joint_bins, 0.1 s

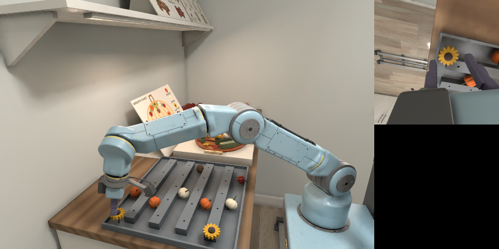R joints -33 51 -1 49 -24 80 -14, 659 371 936, 19 8 -98, 40 -92 0, 50. Torso joints 408. Base. Camera 291 802 1363, 30 -89 -34, -95 -31 -4

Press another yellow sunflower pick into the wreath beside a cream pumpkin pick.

128 130 128 131 129 123 130 178 128 128 128 128
